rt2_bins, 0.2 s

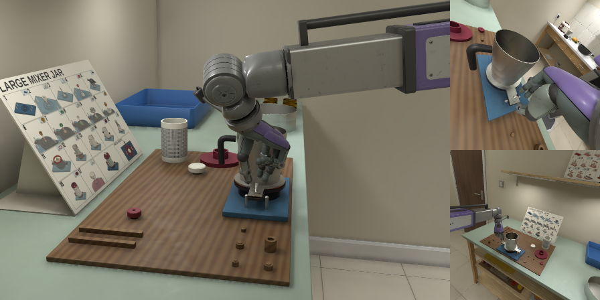R 610 98 101, 12 -7 -99, -52 -85 0, 20, tips 15 30 122, 24 65 123, 6 64 123, -8 30 74, -17 31 66. Base. Camera 344 881 406, 37 -88 -30, -92 -40 2

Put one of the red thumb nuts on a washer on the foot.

0 126 137 158 129 132 160 190 128 128 128 128 128 128 128 129 128 127 129 131 128 128 129 128 128 128
